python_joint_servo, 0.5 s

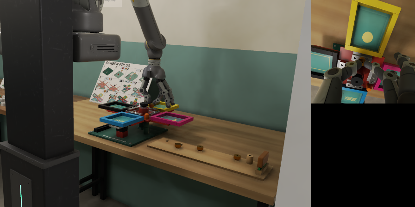R joints -24 57 -17 98 21 35 55, 601 109 940, 0 0 -100, 25 -97 0, 5, tips 0 -16 174, 30 95 176, 0 12 177, -30 95 176. Torso joints 974. Base. Camera -595 -775 1267, 79 57 -22, 59 -80 5
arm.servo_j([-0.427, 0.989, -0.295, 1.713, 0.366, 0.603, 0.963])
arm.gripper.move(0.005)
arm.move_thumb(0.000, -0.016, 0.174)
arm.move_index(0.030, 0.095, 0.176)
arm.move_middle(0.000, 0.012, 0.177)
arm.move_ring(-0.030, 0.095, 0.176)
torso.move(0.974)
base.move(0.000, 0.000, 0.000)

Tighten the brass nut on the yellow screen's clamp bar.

arm.servo_j([-0.641, 1.072, -0.567, 1.722, 0.724, 0.744, 1.832])
arm.gripper.move(0.000)
arm.move_thumb(0.000, -0.010, 0.172)
arm.move_middle(0.000, -0.001, 0.171)
